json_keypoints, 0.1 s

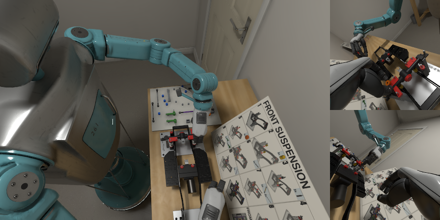R 529 -206 146, 35 44 -82, 29 78 55, 12, tips 15 33 124, 21 60 125, 4 60 125. L 484 -5 113, 0 0 -100, 1 100 0, 9, tips 15 -30 125, 15 -63 126, 7 -43 74. Base. Camera 405 -289 732, -6 55 -83, 100 3 -6
{"right": {"points": [486.3, -259.4, 244.5, 524.0, -218.9, 136.9, 533.5, -193.7, 154.4], "thumb": [14.8, 32.8, 124.3], "index": [21.5, 59.7, 125.1], "middle": [4.1, 60.1, 125.0]}, "left": {"points": [484.5, -4.9, 232.6, 484.7, 9.7, 112.7, 484.3, -18.9, 112.6], "thumb": [14.8, -29.7, 124.6], "index": [15.4, -63.1, 125.5], "middle": [6.7, -43.5, 73.7]}, "base": [0.0, 0.0, 0.000]}

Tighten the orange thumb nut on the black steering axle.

{"right": {"points": [486.2, -259.4, 244.5, 524.0, -218.8, 136.9, 533.4, -193.8, 154.4], "thumb": [15.0, 32.9, 123.8], "index": [21.5, 59.9, 125.2], "middle": [4.1, 60.3, 125.1]}, "left": {"points": [484.3, -5.1, 232.6, 484.3, 6.1, 112.6, 484.0, -15.6, 112.5], "thumb": [14.8, -35.5, 124.6], "index": [15.3, -58.1, 125.5], "middle": [6.6, -43.6, 73.1]}, "base": [0.1, 0.2, 0.000]}
